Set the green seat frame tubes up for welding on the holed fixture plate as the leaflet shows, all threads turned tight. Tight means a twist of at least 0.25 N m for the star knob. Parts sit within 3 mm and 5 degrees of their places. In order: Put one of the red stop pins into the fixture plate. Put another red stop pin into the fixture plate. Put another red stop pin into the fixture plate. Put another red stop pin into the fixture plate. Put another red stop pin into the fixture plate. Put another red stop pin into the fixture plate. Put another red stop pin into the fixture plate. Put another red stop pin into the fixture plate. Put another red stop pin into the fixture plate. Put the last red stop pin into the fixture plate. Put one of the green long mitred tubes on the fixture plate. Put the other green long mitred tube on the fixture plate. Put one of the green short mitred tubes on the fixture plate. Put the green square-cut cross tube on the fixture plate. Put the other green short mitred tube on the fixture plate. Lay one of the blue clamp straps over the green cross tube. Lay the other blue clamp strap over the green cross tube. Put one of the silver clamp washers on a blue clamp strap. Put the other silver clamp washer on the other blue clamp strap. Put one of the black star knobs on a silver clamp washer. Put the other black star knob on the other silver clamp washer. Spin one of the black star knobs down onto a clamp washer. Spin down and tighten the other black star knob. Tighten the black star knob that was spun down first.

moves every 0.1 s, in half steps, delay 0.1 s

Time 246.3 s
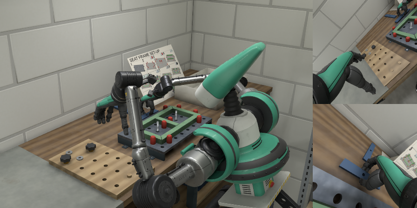C523 R489695667497600502420497560026t515527624i524568625m507569624r490541556l478541551e595644667 L467635515500600500564500423096t515512623i521394624m504394625r487393622l472396602e500654449

R503390488500498500500e500462489
R507406477500490500500e505468491
R509430466500482500500e511478495
R510454463500472500500e515490500
R511470465500464500500e517500504
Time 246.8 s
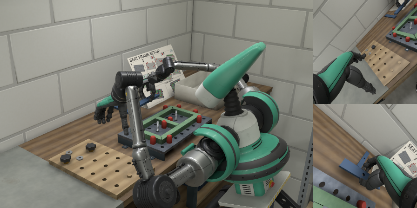C523 R490671662497600502416496554026t515527624i524568625m507569624r490543556l478542551e596636665 L468635515500600500564500423096t515512623i521394624m504394625r487393622l472396602e500654449

R511482465500462500500e515504504
R512490462500462500500
R514492457500462500500
R514494452500462500500
R513496451498462501500
